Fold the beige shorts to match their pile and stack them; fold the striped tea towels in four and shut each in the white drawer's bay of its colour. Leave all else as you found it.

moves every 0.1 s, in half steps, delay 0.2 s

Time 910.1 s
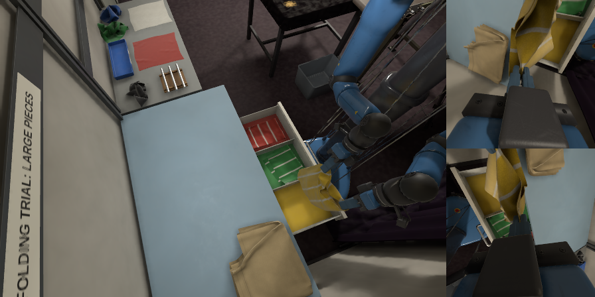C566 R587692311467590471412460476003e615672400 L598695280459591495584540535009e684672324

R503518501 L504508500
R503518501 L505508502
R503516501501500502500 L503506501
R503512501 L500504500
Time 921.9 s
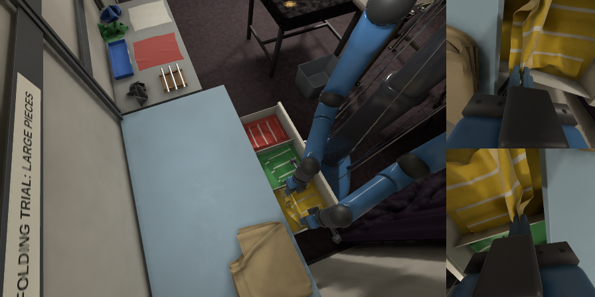C566 R568758304483596477407477470003e609688391 L580755271475597502591523536009e663684312

R480520493499500503500 L480518493499500503500
R483518493 L484516495
R486514496498500501500 L486514496498498501500
R489510497 L489512497
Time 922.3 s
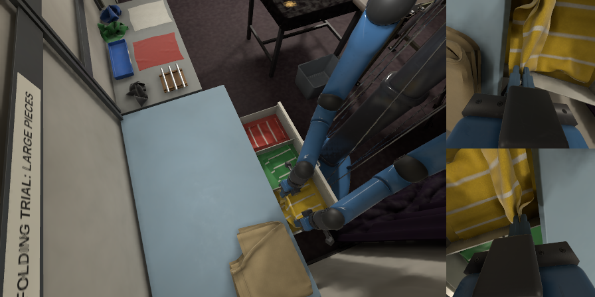C566 R563763302482595476408475470003e606687387 L575760270473596501590525535009e657681309

R493506499 L492508498499500503500
R495504498 L496504497
hold
L500500500
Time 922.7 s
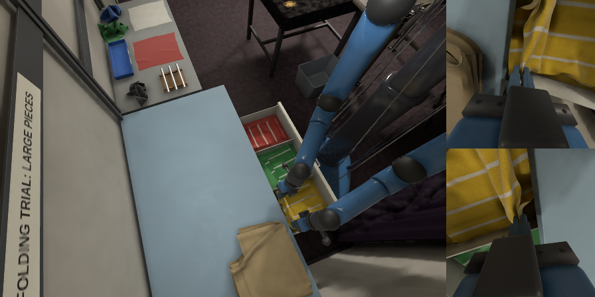C566 R561766301482595475408475471003e605687385 L573762269472596501590526536009e654680307

hold
hold
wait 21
R504498503 L503498501
R508496502501498502500 L508496502499500498500
